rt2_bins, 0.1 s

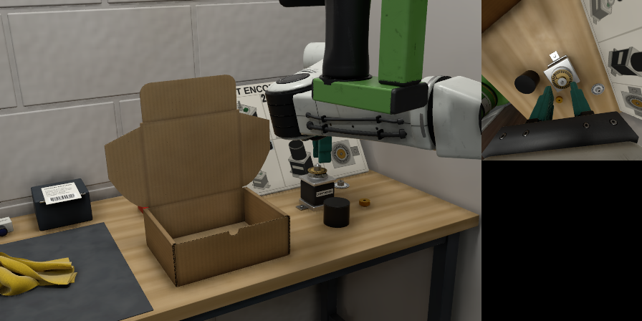R 908 -262 128, 0 -1 -100, 87 -50 0, 35. Base. Camera 115 570 489, 76 -57 -31, -61 -79 -4

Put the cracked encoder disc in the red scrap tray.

0 128 129 123 128 128 128 161 128 128 128
